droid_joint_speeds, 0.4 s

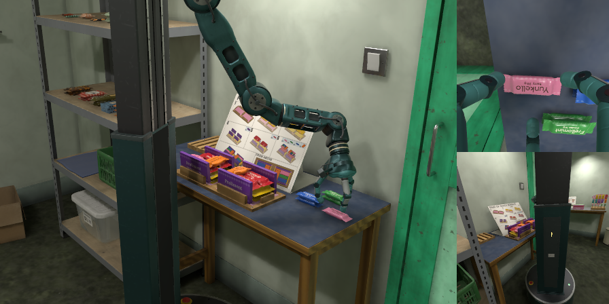R joints -24 22 57 -41 -77 -88, 489 105 57, 0 0 -100, -51 86 0, 78, tips 0 -48 152, 41 24 153, -41 24 152. Torso joints 824. Base. Camera 614 -1328 730, -30 89 -34, 95 32 1

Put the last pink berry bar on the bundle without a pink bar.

[0.00, 0.27, -0.89, -0.13, 0.38, 0.56, 0.65, 0.000, 0.038, 0.000, -0.033, -0.020, 0.000, 0.029, -0.017, 0.000, 0.000, 0.000, 0.000, 0.000]
